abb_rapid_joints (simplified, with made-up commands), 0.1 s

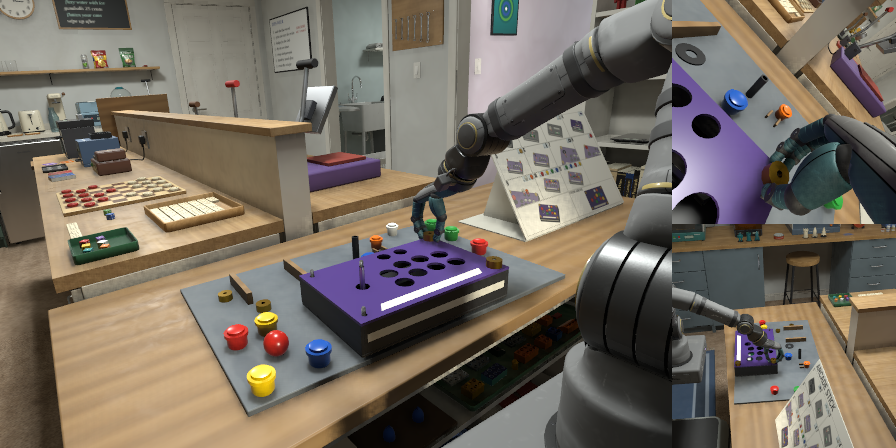R joints 86 30 70 112 -29 24 -4, 501 -143 78, -1 0 -100, 100 1 -1, 18, tips 11 24 104, 20 54 105, 6 55 104. Torso joints 448. Base. Camera -64 377 358, 83 -47 -31, -51 -86 -6
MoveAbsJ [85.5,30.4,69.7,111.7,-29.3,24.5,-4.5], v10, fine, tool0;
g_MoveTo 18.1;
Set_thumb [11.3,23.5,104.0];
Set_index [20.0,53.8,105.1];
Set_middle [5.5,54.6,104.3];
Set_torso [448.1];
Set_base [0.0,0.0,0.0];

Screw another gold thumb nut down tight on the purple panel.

MoveAbsJ [62.8,14.6,46.3,115.6,-35.6,19.9,32.3], v1000, fine, tool0;
g_MoveTo 3.5;
Set_thumb [13.7,32.7,101.8];
Set_index [19.6,50.8,104.2];
Set_middle [5.5,51.7,103.5];
Set_base [-0.1,0.2,0.0];
